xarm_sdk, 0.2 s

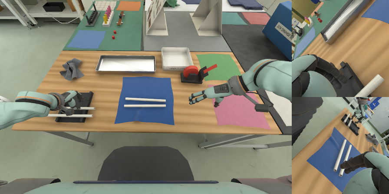R 338 -237 952, 0 0 -100, 17 98 0, 81, tips 13 -10 103, 18 89 104, 3 90 105. L 372 317 884, -1 0 -100, -100 0 1, 25, tips 13 -21 104, 18 -58 106, 3 -58 105. Base. Head 0 52. Camera 132 0 1349, 51 0 -86, 0 -100 0
right.set_servo_cartesian([338.3, -236.7, 952.2, 180.0, 0.0, 170.0])
right.set_gripper_position(850)
right.move_thumb(12.7, -10.4, 103.3)
right.move_index(17.8, 89.0, 104.3)
right.move_middle(3.4, 89.7, 105.3)
left.set_servo_cartesian([371.7, 317.1, 884.5, 179.3, -0.1, -90.2])
left.set_gripper_position(259)
left.move_thumb(12.9, -20.8, 104.5)
left.move_index(18.2, -57.8, 105.6)
left.move_middle(3.3, -58.0, 105.1)
base.move(0.0, 0.0, 0.0)
head.move(0.0, 51.6)

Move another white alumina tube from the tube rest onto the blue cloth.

right.set_servo_cartesian([338.4, -236.8, 952.2, 180.1, 0.0, 170.0])
right.move_thumb(12.6, -10.3, 103.3)
right.move_middle(3.4, 89.6, 105.3)
left.set_servo_cartesian([369.2, 359.7, 877.9, 179.6, -0.1, -90.1])
left.set_gripper_position(260)
left.move_thumb(13.0, -20.5, 104.5)
left.move_index(18.2, -57.3, 105.6)
left.move_middle(3.3, -58.1, 105.0)
base.move(0.0, -0.1, 0.0)
